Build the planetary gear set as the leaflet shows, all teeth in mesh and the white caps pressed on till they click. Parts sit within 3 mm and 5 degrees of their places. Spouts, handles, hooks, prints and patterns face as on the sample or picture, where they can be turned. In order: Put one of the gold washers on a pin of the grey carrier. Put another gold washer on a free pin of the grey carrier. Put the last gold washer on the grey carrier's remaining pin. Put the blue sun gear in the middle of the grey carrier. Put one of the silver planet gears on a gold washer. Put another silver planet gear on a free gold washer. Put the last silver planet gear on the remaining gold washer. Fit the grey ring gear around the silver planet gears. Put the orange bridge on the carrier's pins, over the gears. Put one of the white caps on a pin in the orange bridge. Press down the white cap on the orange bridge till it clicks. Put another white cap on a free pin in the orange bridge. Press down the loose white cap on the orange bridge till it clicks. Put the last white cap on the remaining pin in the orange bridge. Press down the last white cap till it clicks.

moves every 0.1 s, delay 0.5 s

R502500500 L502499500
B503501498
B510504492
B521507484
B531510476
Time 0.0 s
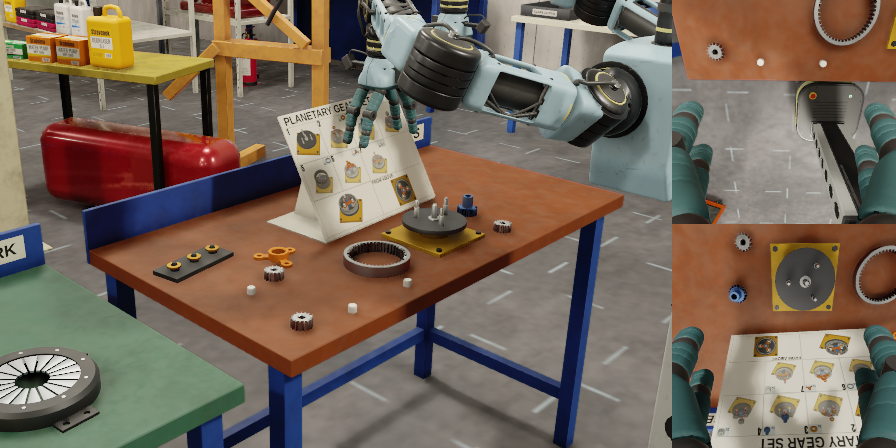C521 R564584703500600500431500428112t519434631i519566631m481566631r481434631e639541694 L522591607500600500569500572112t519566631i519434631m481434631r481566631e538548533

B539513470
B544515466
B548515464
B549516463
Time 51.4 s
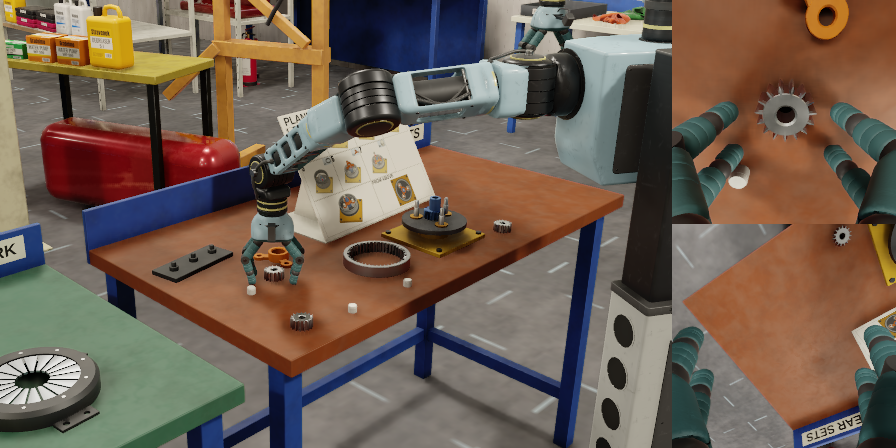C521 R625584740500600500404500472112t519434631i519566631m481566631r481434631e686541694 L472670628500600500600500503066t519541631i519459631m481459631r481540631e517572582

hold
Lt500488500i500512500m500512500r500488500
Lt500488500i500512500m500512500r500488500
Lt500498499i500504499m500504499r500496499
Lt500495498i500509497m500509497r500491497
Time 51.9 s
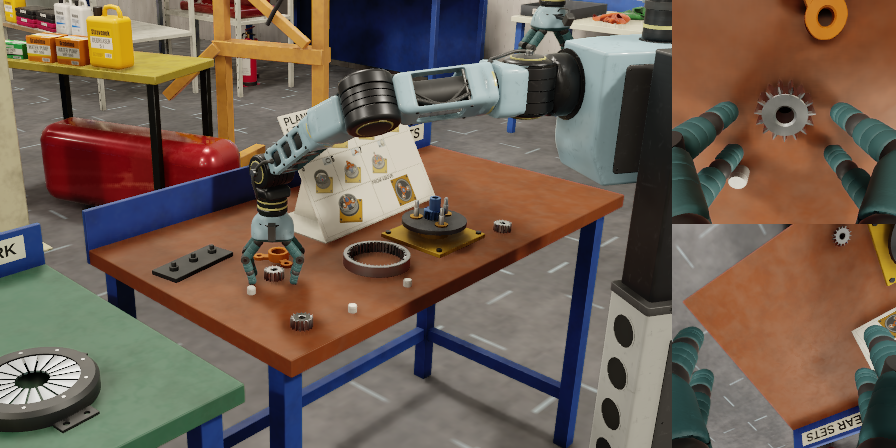C521 R625584740500600500404500472112t519434631i519566631m481566631r481434631e686541694 L472671628500600500600500503055t519535631i519464631m481464631r481535631e517572582

Lt500491497i500517495m500514495r500486495
Lt500488496i500519494m500516494r500484494
Lt500486496i500520494m500515495r500486495
Lt500490498i500513497m500502500r500498500
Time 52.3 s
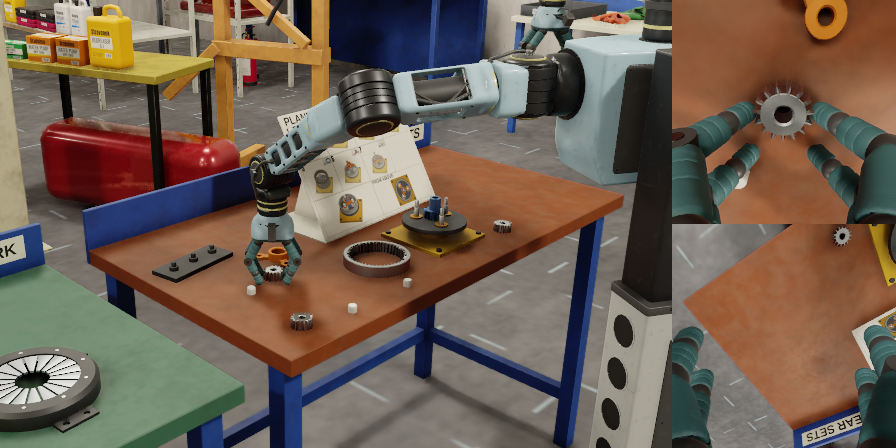C521 R625584740500600500404500472112t519434631i519566631m481566631r481434631e686541694 L472670628500600500600500503038t519526631i519473631m481475631r481524631e517572582

Lt500493499i500510498m500495503r500505503
hold
hold
hold
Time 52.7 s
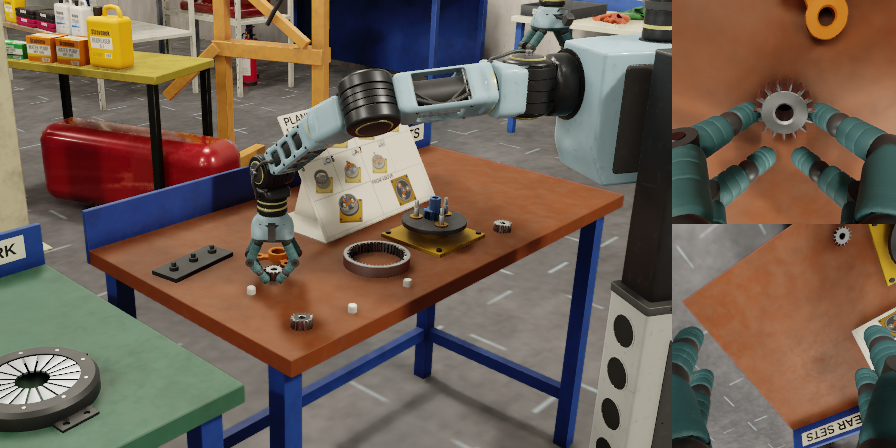C521 R625584740500600500404500472112t519434631i519566631m481566631r481434631e686541694 L472671628500600500600500503033t519525630i519475630m481490626r481510626e517572582

hold
hold
hold
hold
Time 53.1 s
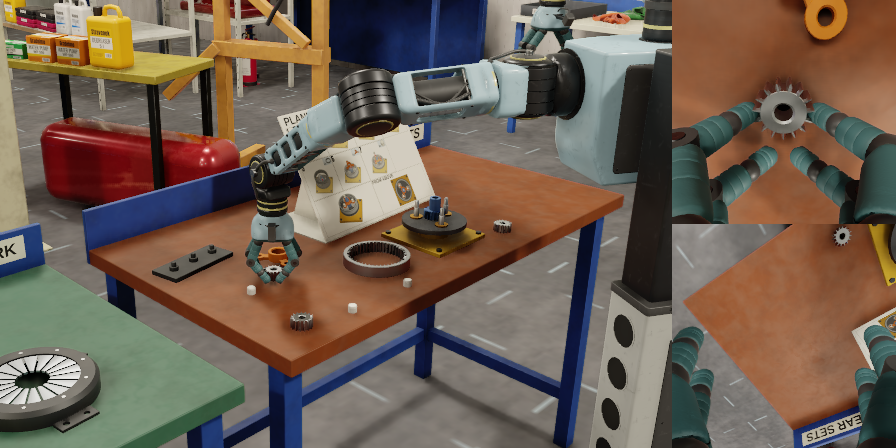C521 R625584740500600500404500472112t519434631i519566631m481566631r481434631e686541694 L472671628500600500600500503034t519525630i519474631m481486629r481514628e517572582

L503489500
L507480502
L520473509500499500500
L535472517500498500500
L547475523500497500500t500492498i500515496m500502499r500498499
L552480526500496500500t500490498i500517495m500504498r500496498
L555484528500496499500t500489497i500519494m500506497r500494497
L556486529500496499500t500487496i500521493m500507497r500493497
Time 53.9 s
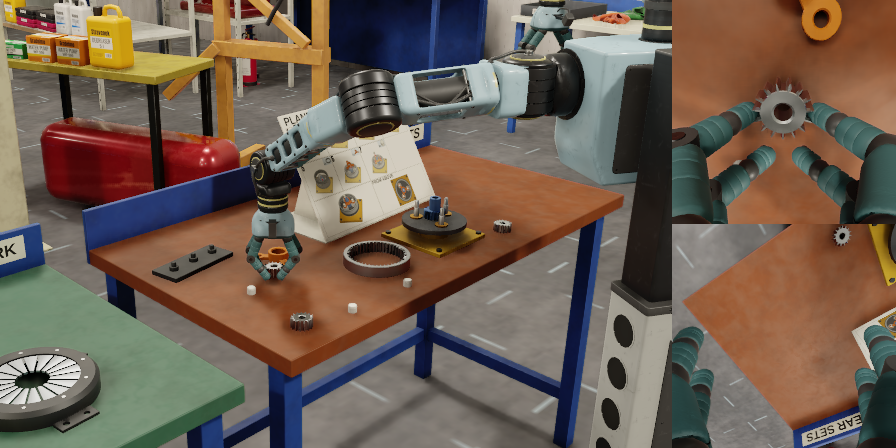C521 R625584740500600500404500472112t519434631i519566631m481566631r481434631e686541694 L473666629500600500600500503034t519524630i519474631m481486629r481514628e518572578

L557487529500496499500t500486496i500523492m500507497r500493497
L557487528500496499500t500485496i500524491m500506498r500494498
L557487528500496499500
L557486528501496499500t500486496r500497499
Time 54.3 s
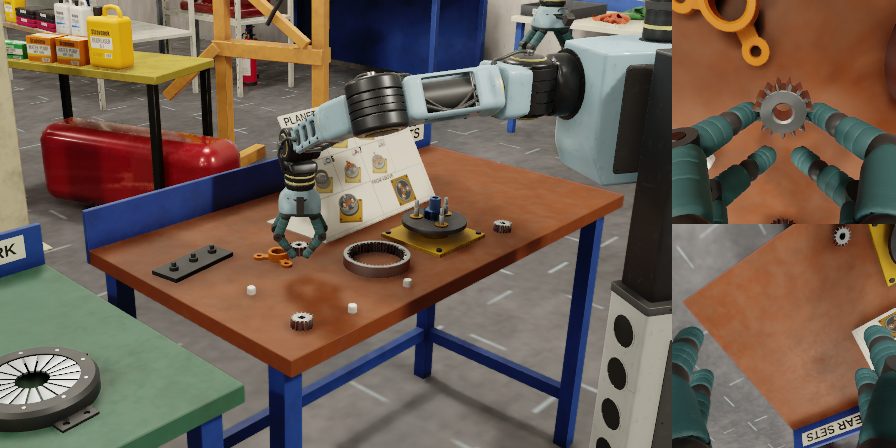C521 R625584740500600500404500472112t519434631i519566631m481566631r481434631e686541694 L489658637499600500600501507034t519524630i519474631m481488627r481512627e519571574

L556486528501496499500
L556486528500496499500
L556487528500496499500
L556487528500496499500e493498544
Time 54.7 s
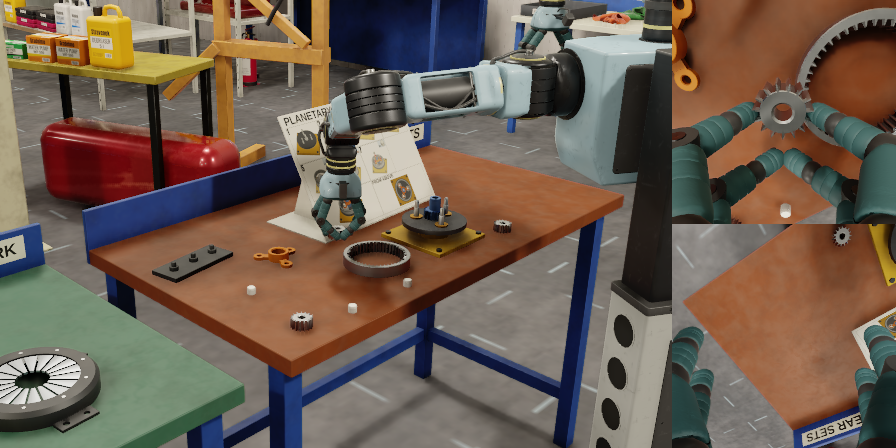C521 R625584740500600500404500472112t519434631i519566631m481566631r481434631e686541694 L512653649499600500599501513033t519524630i519475631m481493625r481506625e518570578

L556487528e496495548
L555487528500497500500
L553490527501497500500
L549493524
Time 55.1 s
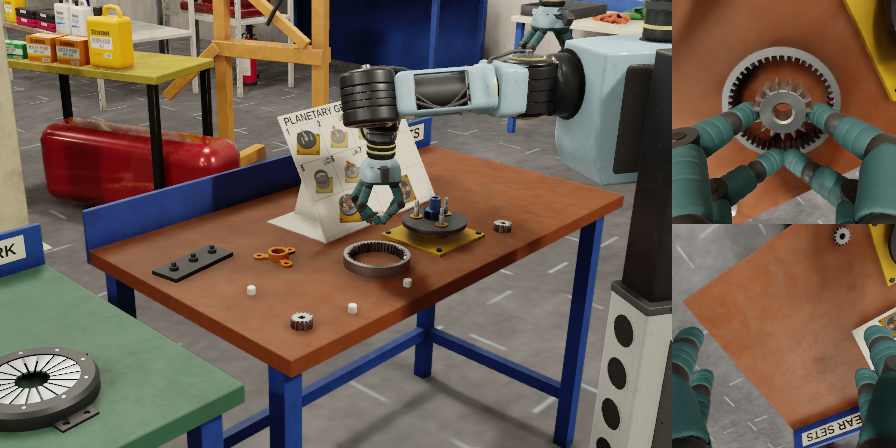C521 R625584740500600500404500472112t519434631i519566631m481566631r481434631e686541694 L530649658499600500598501518033t519524630i519475631m481494625r481507625e515570589

L537499517
L523504510500499499500
L511505504
hold
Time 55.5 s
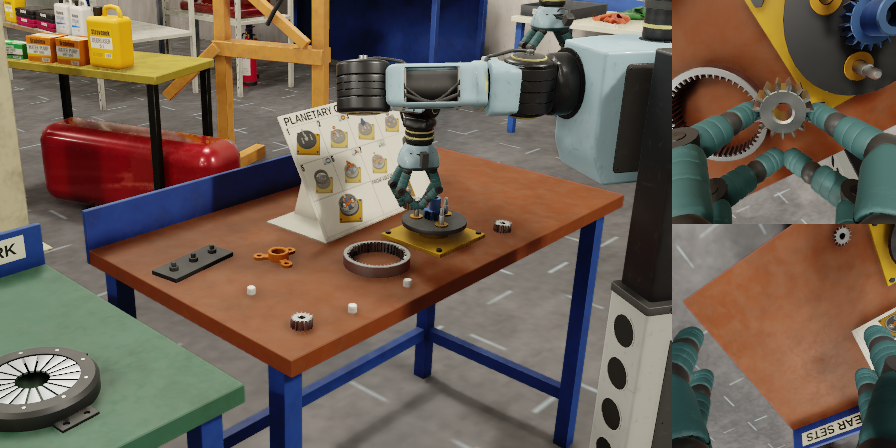C521 R625584740500600500404500472112t519434631i519566631m481566631r481434631e686541694 L550645669499600499598501522033t519524630i519475631m481494625r481507625e515569607

hold
hold
hold
L501502500501498500500
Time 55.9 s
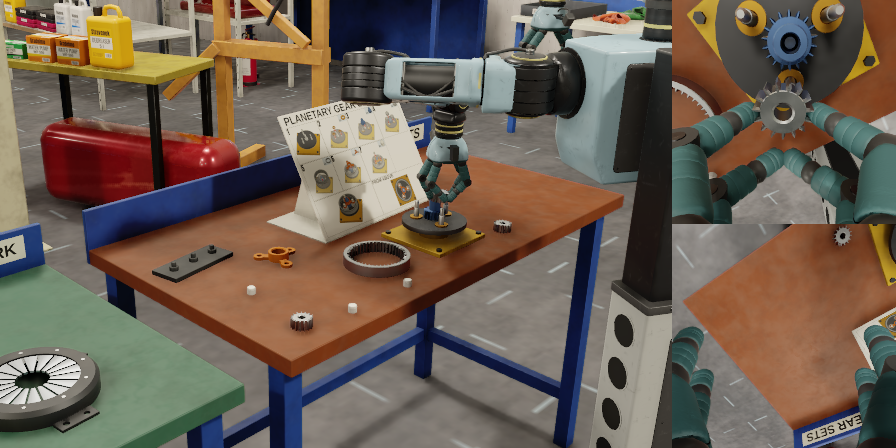C521 R625584740500600500404500472112t519434631i519566631m481566631r481434631e686541694 L563645675500600499597501524033t519524630i519475631m481494625r481507625e517569617

L501506500501496500500
L501511499
L501513498
L501514499
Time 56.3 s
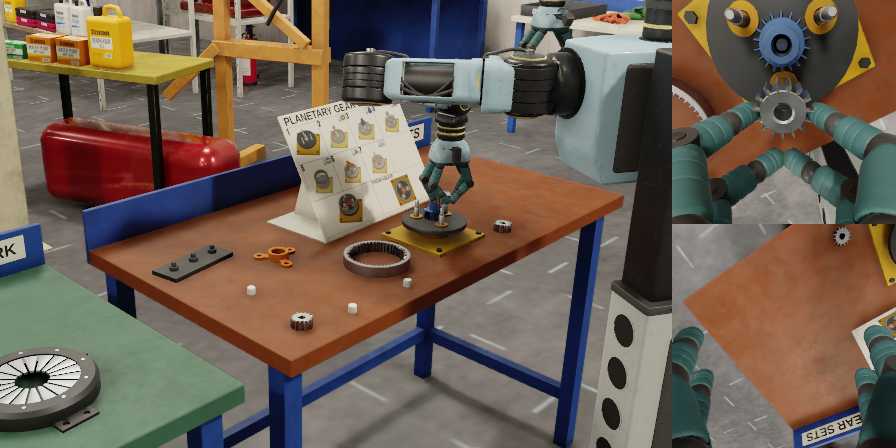C521 R625584740500600500404500472112t519434631i519566631m481566631r481434631e686541694 L563645675500600500597500524033t519524630i519475631m481494625r481507625e517569617

L501514499
L502515499
L502515500
L501514499e502502506
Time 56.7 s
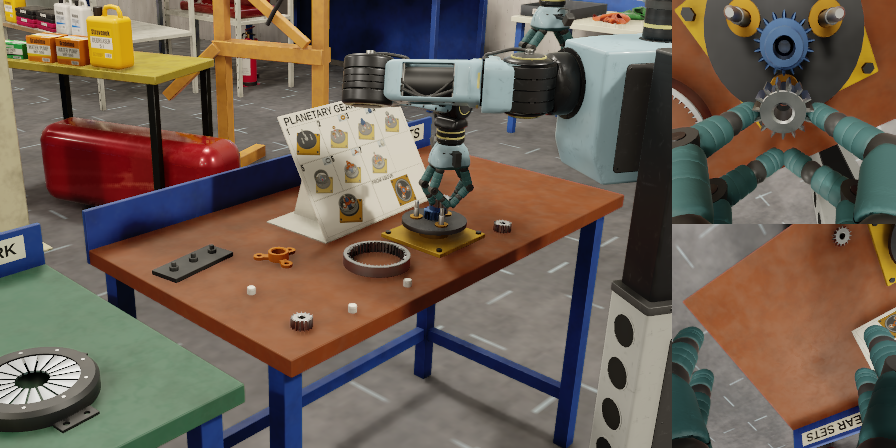C521 R625584740500600500404500472112t519434631i519566631m481566631r481434631e686541694 L563649675500600500596500527033t519524630i519475631m481494625r481507625e517571618

L501511499
L501507500
hold
hold
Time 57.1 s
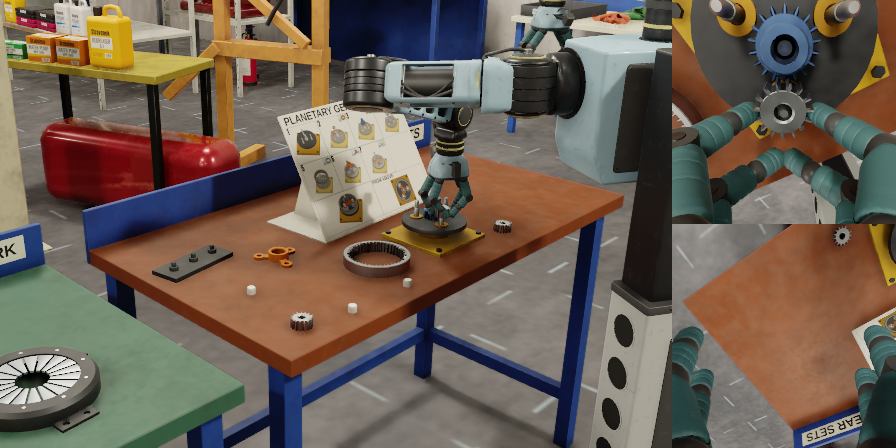C521 R625584740500600500404500472112t519434631i519566631m481566631r481434631e686541694 L563655675500600500596500527033t519524630i519475631m481494625r481507625e518573619

hold
hold
Lt500493498i500512496m500502499r500498499
L500497499t501500500i500501500m500501500r500501500
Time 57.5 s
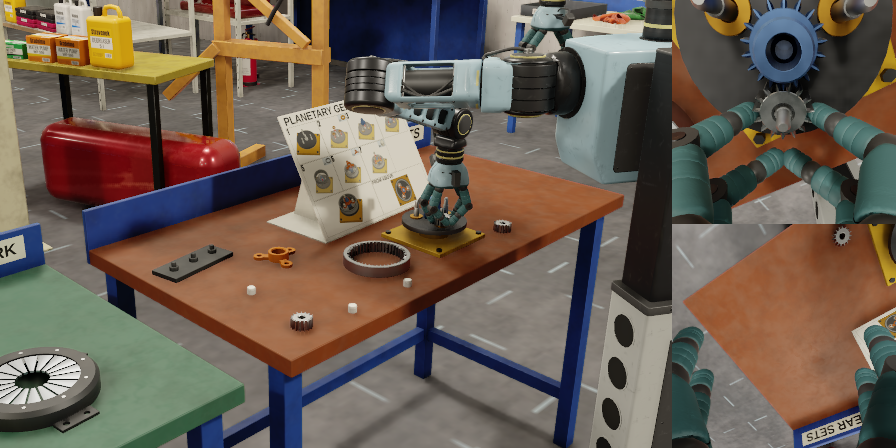C521 R625584740500600500404500472112t519434631i519566631m481566631r481434631e686541694 L563658675500600501596500527033t519524630i519475631m481494625r481507625e518573621

L500488499t500502500i500498500m500498500r500502500
L500477499t500504500i500496500m500496500r500504500
L497464495500503500500t500510500i500490500m500482503r500517503
L492458487499507500500t500516500i500484500m500472505r500527505
L480469473499513501500t500512500i500489500m500474504r500526504
L468486461500518501500t500506500m500482502r500518502
L461501452500522500500m500490501r500510501
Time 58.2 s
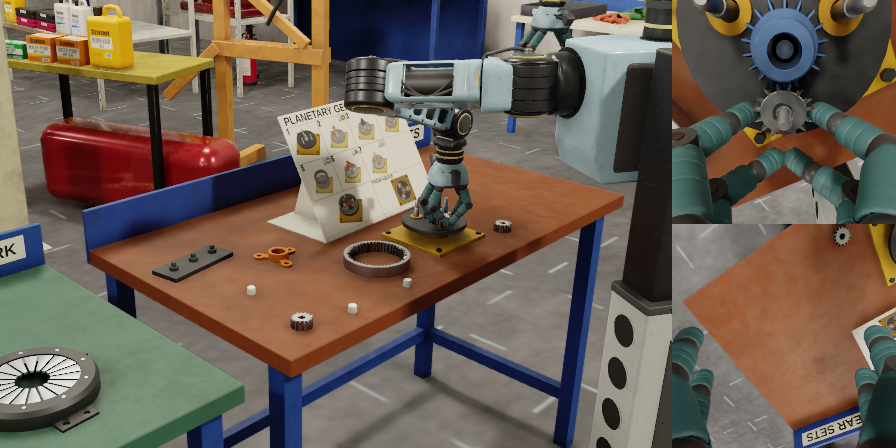C521 R625584740500600500404500472112t519434631i519566631m481566631r481434631e686541694 L563655675500600501596500527038t519527631i519472631m481492626r481509625e517572619

L459507449499524500500
L459510449499527500500m500497500
L459510450499528501500m500498500r500502500e517504434
L459510450499530501500
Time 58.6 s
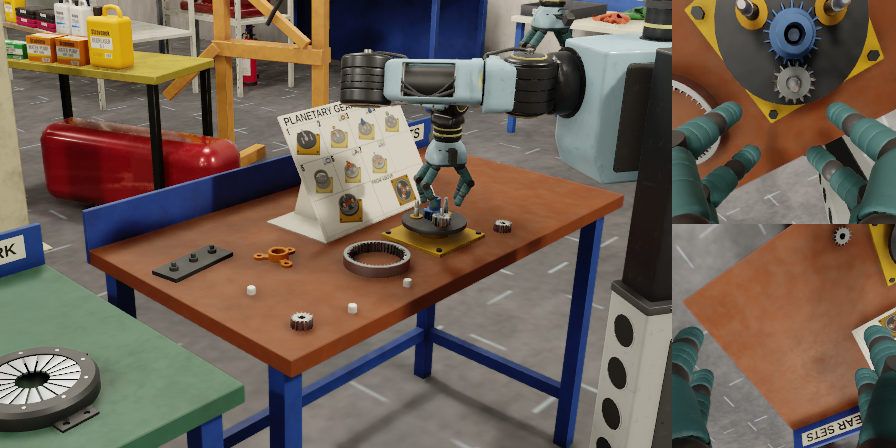C521 R625584740500600500404500472112t519434631i519566631m481566631r481434631e686541694 L558644670500600501599500516065t519541631i519460631m481467630r481533630e515569605

L459510450499530501500
L459510449499531501500
L459509449500531501500
L459509449500532501500e528494464
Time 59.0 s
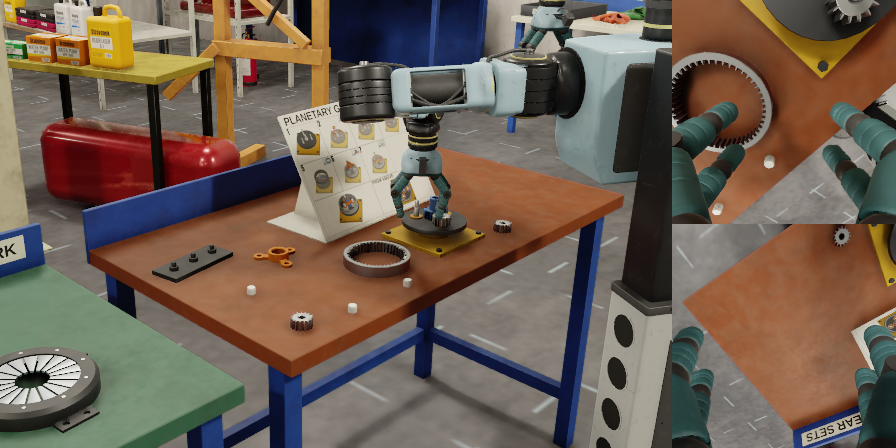C521 R625584740500600500404500472112t519434631i519566631m481566631r481434631e686541694 L540647649500600501598500480066t519541631i519459631m481460631r481540631e517570579

L459509450499531501500e525494470
L459510450499531501500e522494477
L459509450499530501500e519493481
L459509450500529501500e515495487
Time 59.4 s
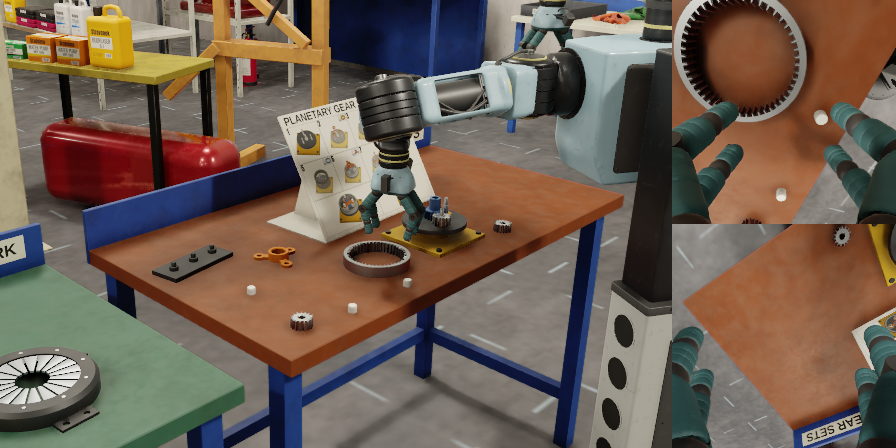C521 R625584740500600500404500472112t519434631i519566631m481566631r481434631e685541694 L525650631500600501583500445066t519541631i519459631m481459631r481541631e527569559

L460509450500528501500e511497491
L459510451500526501500e507498494
L460510451499524501500e503502497
L462511453499520501500
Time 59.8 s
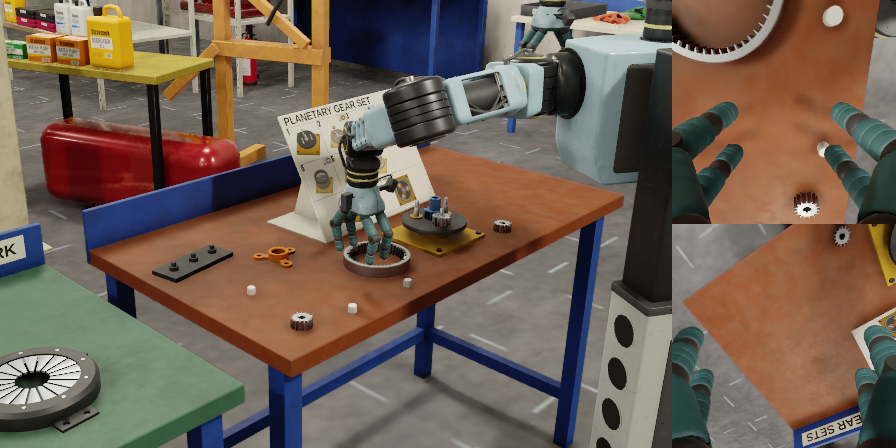C521 R625584740500600500404500472112t519434631i519566631m481566631r481434631e685541694 L509654613500600500556500417066t519541631i519459631m481459631r481541631e536567549

L466512458499516501500
L475513469500510501500
L485512481
L493508492
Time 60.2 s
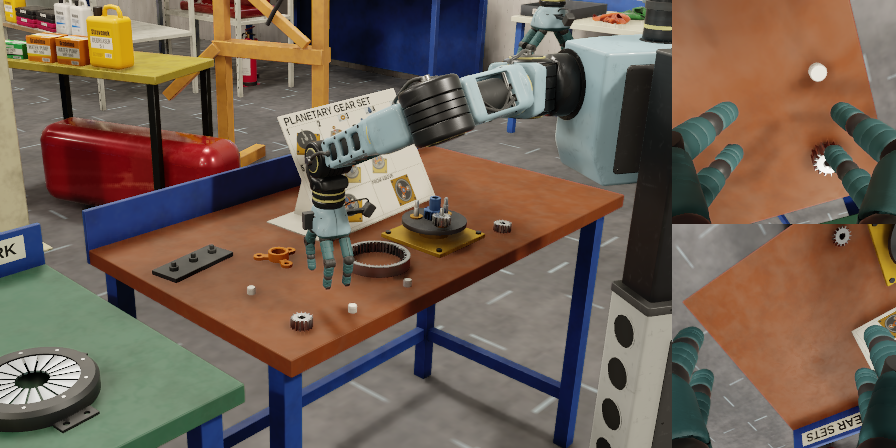C521 R625584740500600500404500472112t519434631i519566631m481566631r481434631e685541694 L494658595501600501525501403066t519541631i519459631m481459631r481541631e540566546

L498503497
hold
hold
L502505498499496501500t500494500i500506500m500506500r500494500
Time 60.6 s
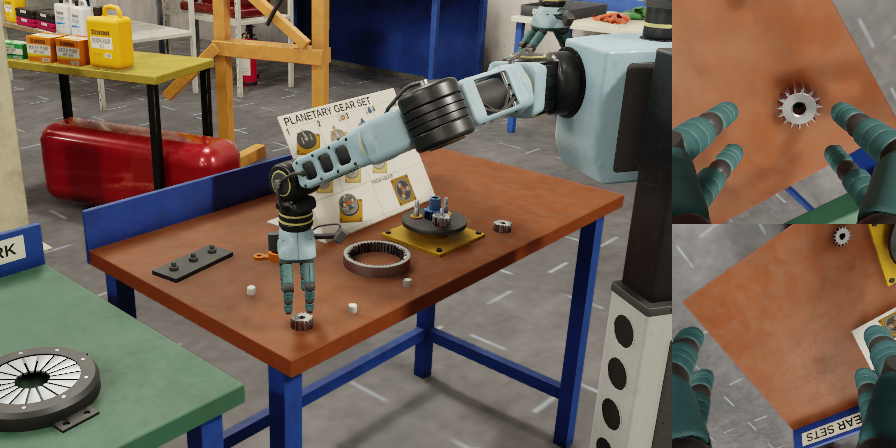C521 R625584740500600500404500472112t519434631i519566631m481566631r481434631e686541694 L484662584501600501511501401066t519541631i519459631m481459631r481541631e539568547

L503511496500493500500t500488500i500512500m500512500r500488500
L503516497500493500500t500488500i500512500m500512500r500488500
L502517498t500488500i500512500m500512500r500488500
L501512500500498501500t500489500i500512500m500512500r500488500
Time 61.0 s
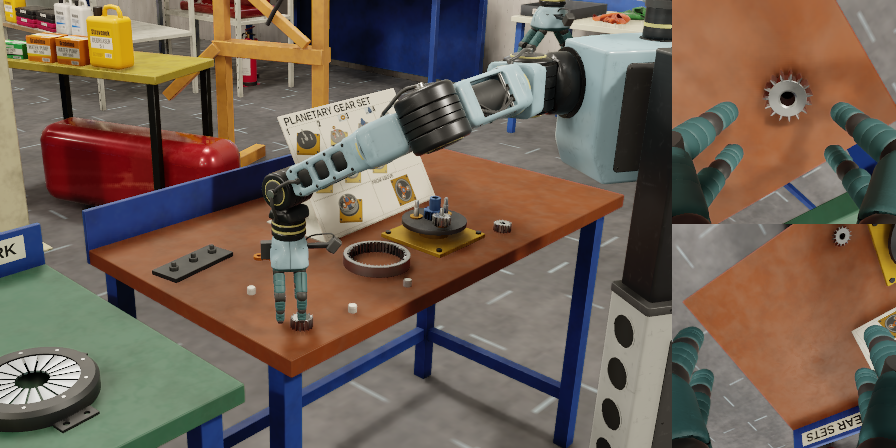C521 R625584740500600500404500472112t519434631i519566631m481566631r481434631e686541694 L483664582500600500510500401066t519541631i519459631m481459631r481541631e538569547

L501505499t500497499i500506499m500506499r500495499
Lt500494498i500511497m500510497r500490497
L502500499500500500500t500489496i500519493m500515494r500485494
Li500518494
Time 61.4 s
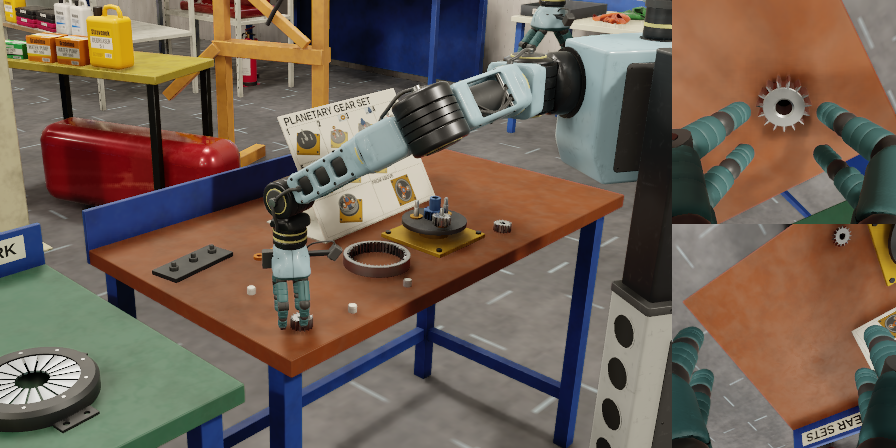C521 R625584740500600500404500472112t519434631i519566631m481566631r481434631e686541694 L483669581500600500518500402041t519528631i519471631m481471631r481529631e537570548

Lt500494499i500510498m500501500r500499500
L501499500t500496499i500507498m500493502r500507502
Lr500508503
hold
